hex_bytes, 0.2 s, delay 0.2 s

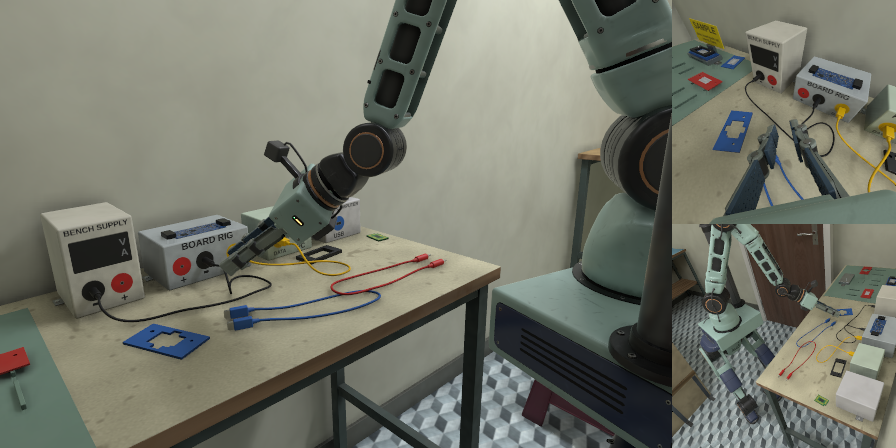R -160 246 678, -74 60 30, 17 -26 95, 24. Camera 340, -1 28 96, 100 4 0

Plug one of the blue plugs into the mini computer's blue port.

7886E078B8E6862666D3E
